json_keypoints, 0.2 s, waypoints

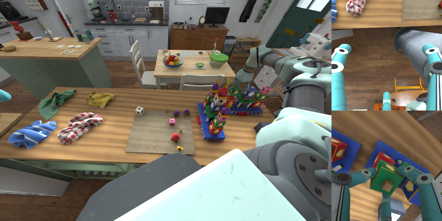R 427 -733 194, 8 -13 -99, -45 -89 8, 49, tips 0 -32 145, 28 16 149, -29 16 149. L 371 258 532, 0 0 -100, 0 -100 0, 142, tips 0 82 147, 71 -41 147, -71 -41 147. Base. Head -26 49. Camera 95 -36 671, 58 -28 -76, -44 -90 0
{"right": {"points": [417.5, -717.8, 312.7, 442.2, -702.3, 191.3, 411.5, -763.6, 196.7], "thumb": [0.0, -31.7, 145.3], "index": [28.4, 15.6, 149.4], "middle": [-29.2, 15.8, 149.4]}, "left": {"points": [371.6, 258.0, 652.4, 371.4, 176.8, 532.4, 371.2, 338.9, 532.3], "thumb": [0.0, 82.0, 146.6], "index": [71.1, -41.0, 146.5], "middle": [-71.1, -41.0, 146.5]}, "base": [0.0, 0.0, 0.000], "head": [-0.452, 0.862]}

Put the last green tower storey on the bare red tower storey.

{"right": {"points": [415.4, -724.0, 291.4, 437.4, -715.8, 170.7, 412.3, -763.3, 174.9], "thumb": [0.0, -25.9, 143.6], "index": [16.7, 10.3, 146.3], "middle": [-16.9, 10.7, 146.3]}, "left": {"points": [371.6, 258.4, 652.3, 371.4, 177.2, 532.4, 371.2, 339.3, 532.2]}, "head": [-0.450, 0.862]}
